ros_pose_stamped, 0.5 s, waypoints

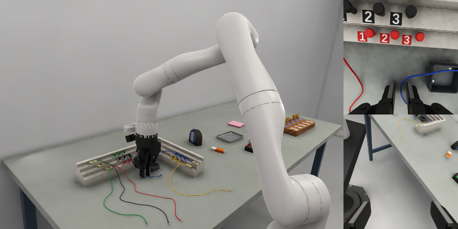R 348 -58 203, 19 65 -74, 96 3 27, 85. L 495 612 26, -1 -1 -100, 68 -73 0, 17. Camera -366 661 511, 94 -14 -30, -13 -99 7
right_pose: {position: {x: 0.3481, y: -0.0576, z: 0.2028}, orientation: {x: -0.613, y: -0.702, z: -0.328, w: 0.153}}
right_gripper: {position: 0.0853}
left_pose: {position: {x: 0.4953, y: 0.6115, z: 0.0258}, orientation: {x: 0.931, y: 0.365, z: -0.004, w: 0.003}}
left_gripper: {position: 0.0170}

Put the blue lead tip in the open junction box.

right_pose: {position: {x: 0.3480, y: -0.0576, z: 0.2028}, orientation: {x: -0.613, y: -0.702, z: -0.328, w: 0.153}}
right_gripper: {position: 0.0854}
left_pose: {position: {x: 0.4952, y: 0.6115, z: 0.0256}, orientation: {x: 0.931, y: 0.366, z: 0.000, w: 0.004}}
left_gripper: {position: 0.0000}
